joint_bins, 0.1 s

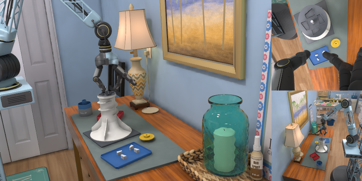R joints 48 19 18 120 -9 42 -3, 510 -315 1067, 0 1 -100, 93 -36 0, 36, tips 0 -31 176, 30 122 159, 0 28 178, -30 123 159. Torso joints 561. Camera -22 -1596 1414, 45 85 -26, 87 -49 -8

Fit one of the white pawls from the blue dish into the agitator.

131 136 125 127 124 121 121 60 128 128 128 128 128 128 128 128 128 128 128 128 128
